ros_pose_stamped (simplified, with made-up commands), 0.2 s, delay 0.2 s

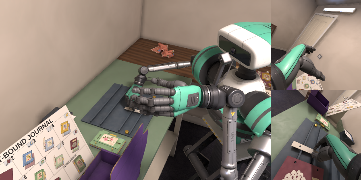R 318 -431 43, 1 0 -100, 69 73 0, 3, tips 15 34 125, 16 59 126, 6 44 74, -10 40 66, -21 39 60. L 500 179 610, 73 -67 -11, -68 -70 -22, 96, tips 15 12 123, 21 -106 124, 4 -106 125, -13 -107 122, -28 -104 102. Base. Camera 708 705 979, -27 -79 -56, -96 28 6
right_pose: {position: {x: 0.3181, y: -0.4312, z: 0.0426}, orientation: {x: 0.370, y: 0.929, z: 0.000, w: 0.004}}
right_gripper: {position: 0.0026}
right_thumb: {thumb_x: 0.0152, thumb_y: 0.0336, thumb_z: 0.1246}
right_index: {index_x: 0.0158, index_y: 0.0589, index_z: 0.1255}
right_middle: {middle_x: 0.0063, middle_y: 0.0437, middle_z: 0.0745}
right_ring: {ring_x: -0.0098, ring_y: 0.0403, ring_z: 0.0662}
right_little: {little_x: -0.0214, little_y: 0.0389, little_z: 0.0601}
left_pose: {position: {x: 0.4996, y: 0.1788, z: 0.6097}, orientation: {x: 0.658, y: -0.347, z: 0.646, w: 0.171}}
left_gripper: {position: 0.0960}
left_thumb: {thumb_x: 0.0151, thumb_y: 0.0120, thumb_z: 0.1231}
left_index: {index_x: 0.0211, index_y: -0.1056, index_z: 0.1242}
left_middle: {middle_x: 0.0040, middle_y: -0.1062, middle_z: 0.1253}
left_ring: {ring_x: -0.0126, ring_y: -0.1069, ring_z: 0.1215}
left_little: {little_x: -0.0281, little_y: -0.1044, little_z: 0.1022}
base: {forward: 0.0000, left: 0.0000, turn_left: 0.000}

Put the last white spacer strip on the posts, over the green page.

right_pose: {position: {x: 0.3175, y: -0.4307, z: 0.0370}, orientation: {x: 0.371, y: 0.929, z: 0.000, w: 0.004}}
right_gripper: {position: 0.0028}
right_thumb: {thumb_x: 0.0151, thumb_y: 0.0333, thumb_z: 0.1243}
right_index: {index_x: 0.0149, index_y: 0.0597, index_z: 0.1257}
right_middle: {middle_x: 0.0060, middle_y: 0.0437, middle_z: 0.0751}
right_ring: {ring_x: -0.0101, ring_y: 0.0403, ring_z: 0.0667}
right_little: {little_x: -0.0210, little_y: 0.0390, little_z: 0.0604}
left_pose: {position: {x: 0.4997, y: 0.1789, z: 0.6097}, orientation: {x: 0.658, y: -0.347, z: 0.646, w: 0.171}}
